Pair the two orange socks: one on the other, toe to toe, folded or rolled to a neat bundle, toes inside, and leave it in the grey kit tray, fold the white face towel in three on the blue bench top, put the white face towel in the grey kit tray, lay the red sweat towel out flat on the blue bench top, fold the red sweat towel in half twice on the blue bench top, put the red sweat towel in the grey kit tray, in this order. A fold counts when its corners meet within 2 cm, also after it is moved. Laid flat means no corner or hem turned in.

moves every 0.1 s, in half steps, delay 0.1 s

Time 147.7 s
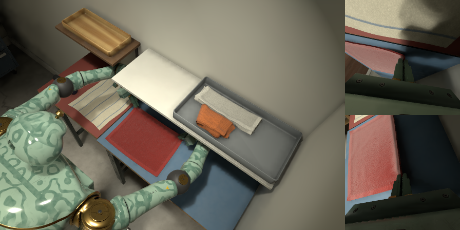C557 R527787402443577527560516579003e516732330 L467787447540578452569508572004e395728425

hold
R500500500
hold
R502498502502500498500 L502498504502498498500
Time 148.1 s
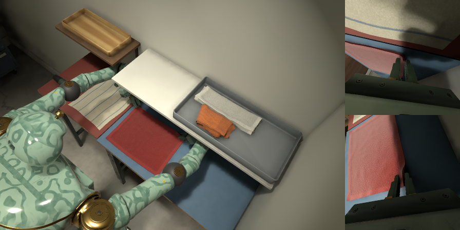C557 R527787403443578527560517578014e515731332 L468787448539579452569509572013e397728423

R507498509507500495504 L507498509507500495504
R512496515511500491500 L512496515511500491500
R516492520515500488505 L516492520515500488505
R516484518515500488500 L514484520518502486500
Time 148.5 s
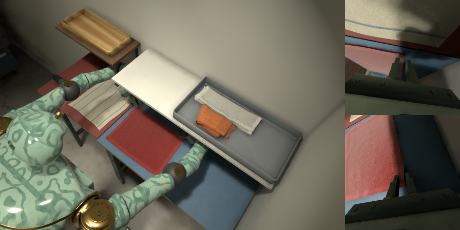C557 R530787406448579533561508579023e516731331 L470787451544580458569499572023e395727425

R509474511511500491500 L509474511516506486500
R502472502507500495500 L504472500518520484500
R496478496502500496504 L501476490526540479500
R495486491 L502482484535558472500
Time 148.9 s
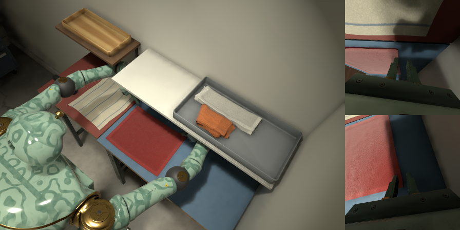C557 R531782407451579537561500579027e520731325 L472782452548580463576483562023e389725428

R493492489 L502490484542572466500
R493494489498500498500 L504494482546580463500
R495496489498500498503 L504494480548580461500
R495496489 L504494480549582459500
